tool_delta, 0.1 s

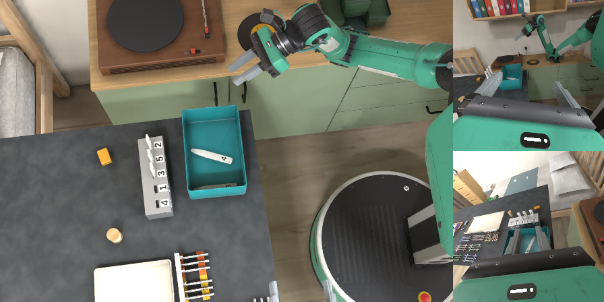R 22 1036 564, -81 48 -35, -30 18 94, 32. L 153 1042 70, -9 17 98, 96 26 4, 110. Camera 1338, 0 94 33, 100 0 0

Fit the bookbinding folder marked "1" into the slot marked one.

R511493551493492499500 L500500500500500500500
